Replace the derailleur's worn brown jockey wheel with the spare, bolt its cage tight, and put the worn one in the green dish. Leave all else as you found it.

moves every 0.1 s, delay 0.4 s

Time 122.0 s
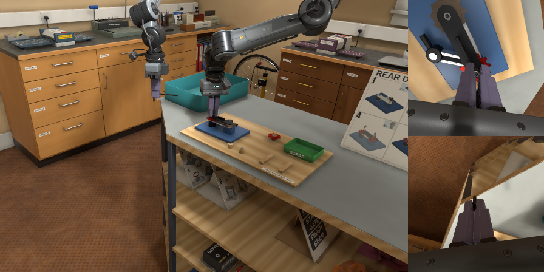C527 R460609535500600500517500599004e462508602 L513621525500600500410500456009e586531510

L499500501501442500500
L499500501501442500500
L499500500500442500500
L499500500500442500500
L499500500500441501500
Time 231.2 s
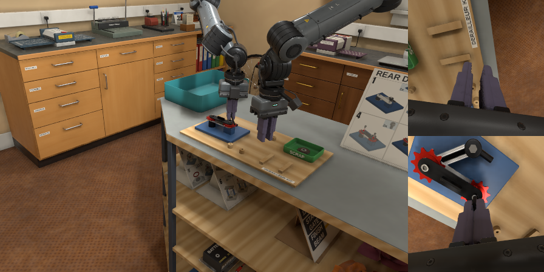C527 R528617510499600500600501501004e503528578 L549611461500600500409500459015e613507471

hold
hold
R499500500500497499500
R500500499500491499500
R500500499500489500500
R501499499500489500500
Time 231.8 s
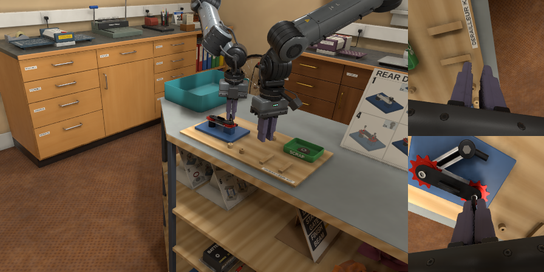C527 R528617510499600500600501491006e503529579 L549611461500600500409500459015e613507471

R500496500500492500500
R500492500500498500500
R497489500500507500500
R494489500500516500500e497501503
R490492501500527500500
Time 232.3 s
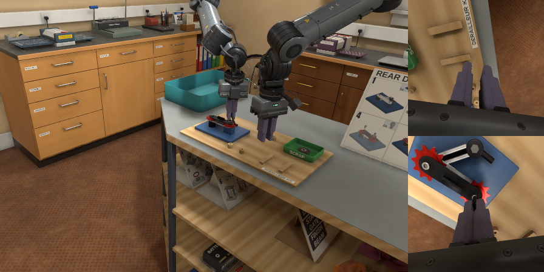C527 R528616510500600500600500509004e502528578 L549611461500600500409500459015e613507471

R488496501500536500500
R488499501500540500500
R487499501500542500500
R487498501500542500500
R487499501500542500500
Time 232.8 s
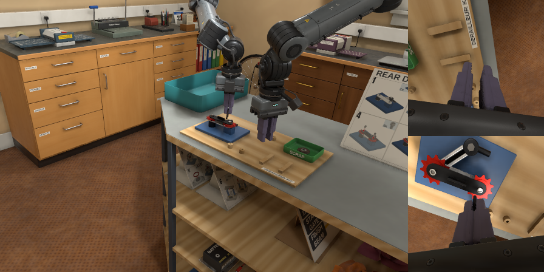C527 R525611510500600500598500478004e501529580 L549611460500600500409500459015e613507471

R488499500500542501500
R487499501500541501500e509507510
R487499501500541500500e508507510
R487498501499542500500e510508511
R488497500499542500500e517510514
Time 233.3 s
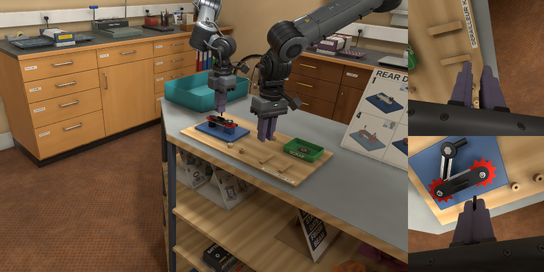C527 R518611510500600500551500414004e506534586 L549611460500600500409500459015e613507471

R489496500500541501500e523511517
R489495501500541501500e523510517
R490492501500541501500e519508515
R491487500500540501500e517506512
R493483500499538501500e513505509
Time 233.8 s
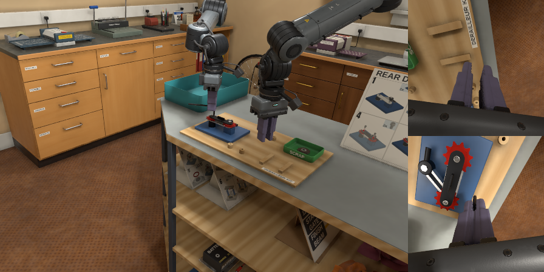C527 R510609511500600500466500406004e515540593 L549611460500600500409500459015e613506471

R497482500499529501500e508503506
R499484500500519500500e505501503 L498500502499500501511
R500490499500510500500 L492499510496500507500
L485498521494500515500
L477496532490500523500
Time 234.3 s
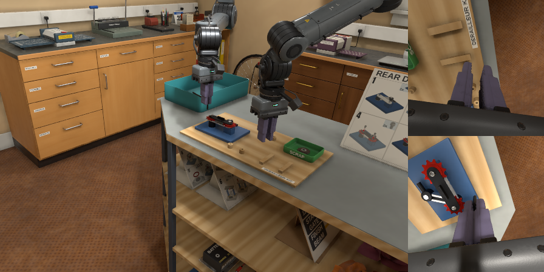C527 R506602511500600500413500451004e524543599 L549611461500600500409500459015e613507471

L470493541487501528500
L471492542488500528500e541519519
L474491538489500526500e534525526
L476491535489500525500e524528530
L475490535489500526500e514532534
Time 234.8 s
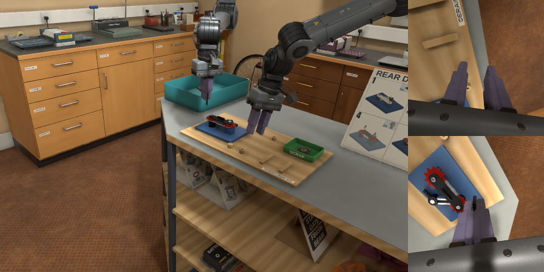C527 R506600511500600500409500459004e525543600 L541610471474596488412471461026e625509472

L476490535488499526500e504534538
L475490538487499528500e491535542
L472488544485499531500
L472486547485499532500
L474485547485499531500
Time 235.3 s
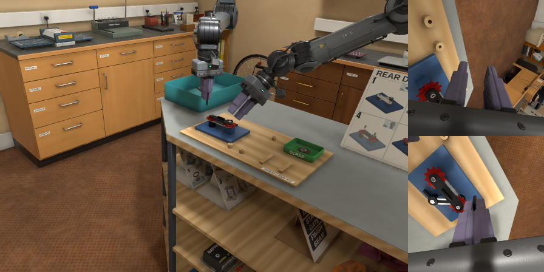C527 R506600511500600500409500459004e525543600 L527605492433569472437428472026e640522486

L479487538487500526500
L485491529490500519500
L492495515495500510500
L497498506498500504500
hold
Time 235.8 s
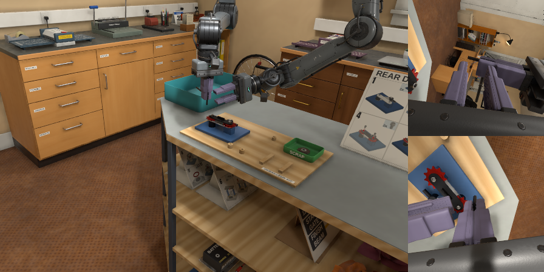C527 R506600511500600500409500459004e525543600 L513598516410515460487401493026e628541513

L500500500
R500500500
hold
L498500499
L492500496
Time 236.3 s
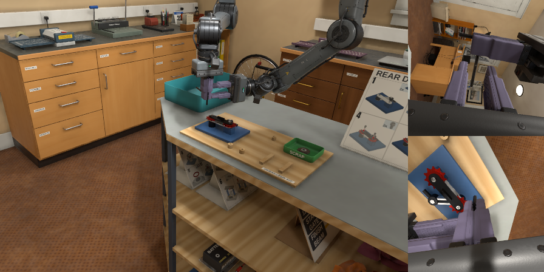C527 R506600511500600500409500459004e525543600 L510596522409499459501400500026e620545526

L486500493
L483500492
L484500493500500499500
L489500495
L494501497
L498500499
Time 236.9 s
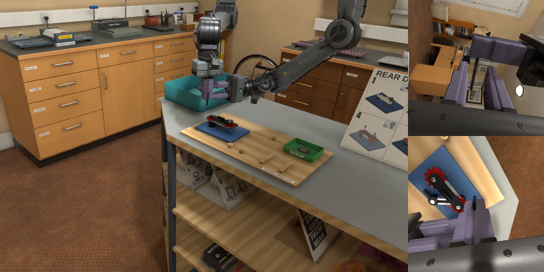C527 R506600511500600500409500459004e525543600 L507596520409499459501400500026e617545527

hold
hold
L500500500500500500473
hold
hold
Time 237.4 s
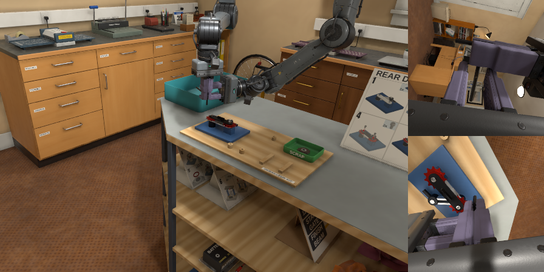C527 R506600511500600500409500459004e525543600 L501596518409500459500400500026e614544527

hold
hold
hold
hold
hold
R500500500500500500518
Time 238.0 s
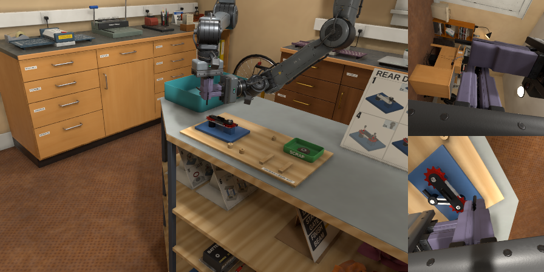C527 R506600511500600500409500459004e525543600 L501596518409500459500400500005e614544527

hold
hold
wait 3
R500496500
R500485500
R499473500
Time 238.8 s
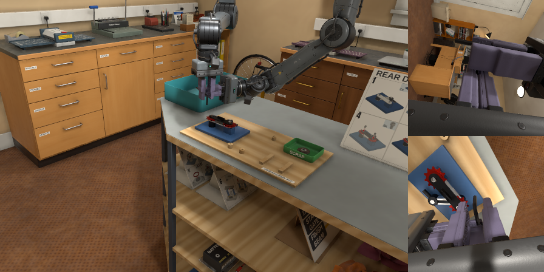C527 R506600511500600500409500459022e525543600 L501596518409500459500400500004e614544527

R497461501
R490458505501500500538
R475473513
R460491520 L501502497501499498500
R454504524 L508506489504498493500
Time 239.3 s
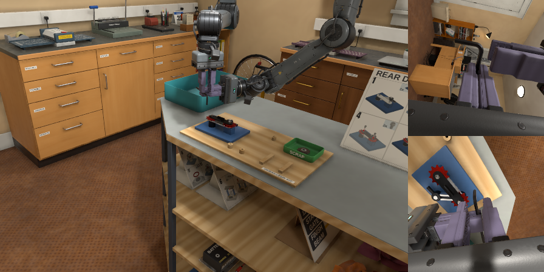C527 R506591511500600499409500459022e526543599 L501596518409500459500400500004e614544527

R453509524 L518509479507496487500e524494469
R453511524 L529514469510494480500e533489460
R453510523 L534517464513493475500e537485459
R454510522 L537518462515493474500e536481461
R458509520 L538517462516493474500
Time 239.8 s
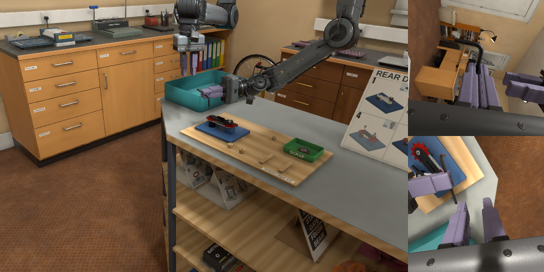C527 R485583522500600500409500459022e524543602 L505599513411512456489401494004e619543520

R469507516 L539517463517493474500
R481504511 L538516465518493475500
R491502505 L536515467517493477500
L533513470516493479500
L532512472516494480500e503506510
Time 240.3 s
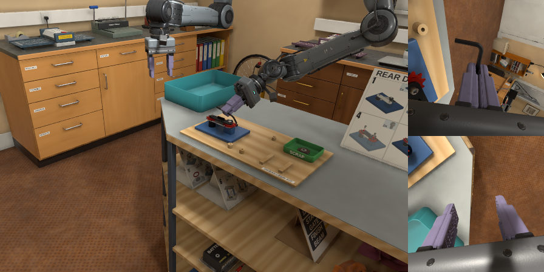C527 R463588533501600500409501459060e519543603 L523607495432559456451419467004e634535503

L533512472517494481500e493517523
L535515473518493481500e479517519
L536517472518492480500
L532519475518493482500
L522524485514495488500
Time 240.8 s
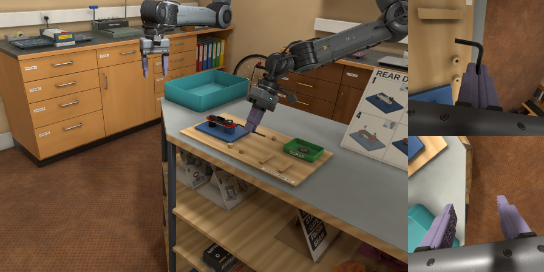C527 R460589535500600500409500459060e517543604 L542614477468591472431458441004e643530497

L512528495509497493500
L504530500
L500526500501500499500
L500517500
L500509500500500500519
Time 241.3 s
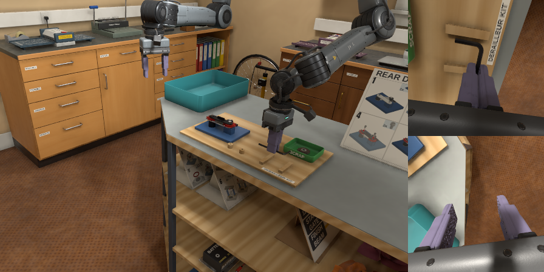C527 R460589535500600500409500459060e517543604 L558625464498600498431497427004e627534499

hold
L500503501
hold
hold
hold
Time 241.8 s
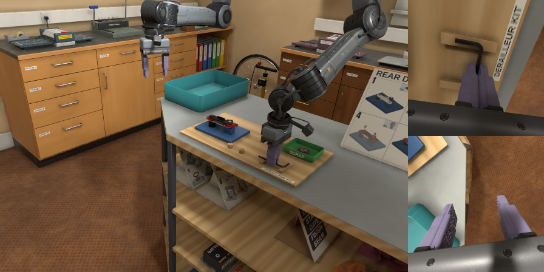C527 R460589535500600500409500459060e517543604 L559634464500600500431500427004e621533498

hold
hold
L500494500
L500486500500500500536
L499477498
L498469497
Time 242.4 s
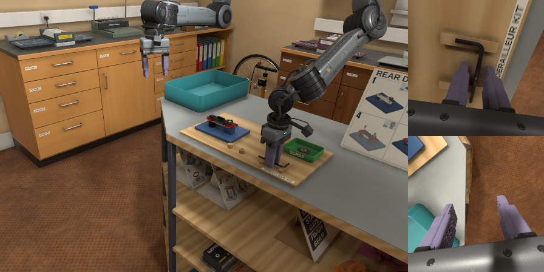C527 R460589535500600500409500459060e517543604 L558635464500600500432500427023e621534498

L493457492
L489451488
L489457487
L492470491
L496486496
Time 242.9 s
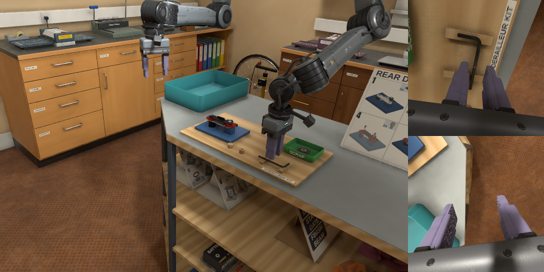C527 R460589535500600500409500459060e517543604 L558623463500600500432500427036e623533497

L498496499
hold
L500500500
hold
hold
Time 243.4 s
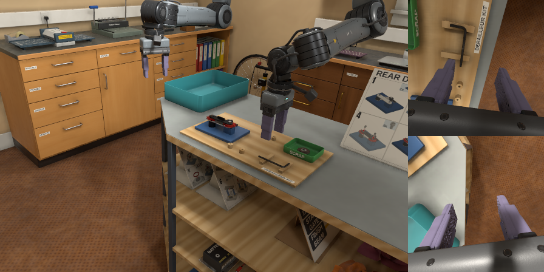C527 R460589535500600500409500459060e517543604 L554606458500600500432500427059e618530493

hold
hold
hold
hold
hold
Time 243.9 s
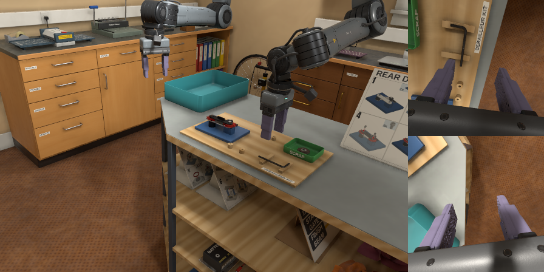C527 R460589535500600500409500459060e517543604 L554606458500600500432500427059e618530493

hold
hold
hold
hold
hold
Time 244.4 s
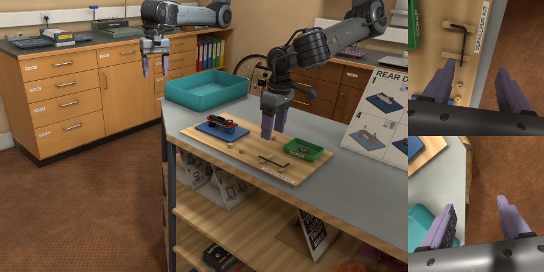C527 R460589535500600500409500459060e517543604 L554606458500600500432500427059e618530493

done
